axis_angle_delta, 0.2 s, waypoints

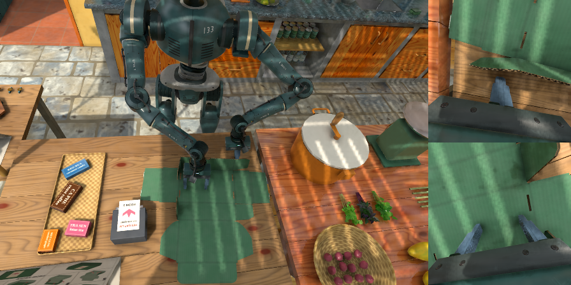R 521 60 17, 27 1 -96, 3 -100 0, 80. L 366 250 27, 20 14 -97, 6 -99 -14, 0. Base. Camera 991 22 1023, -57 10 -81, 0 99 12

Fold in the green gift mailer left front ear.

right position: 0.0 -0.1 -1.4; rotation: -0.29 0.94 -0.20 0.4; gripper: 8.0
left position: 2.1 2.5 -0.3; rotation: -0.29 0.51 0.81 0.1; gripper: 0.0
base: 0.0 0.0 0.0
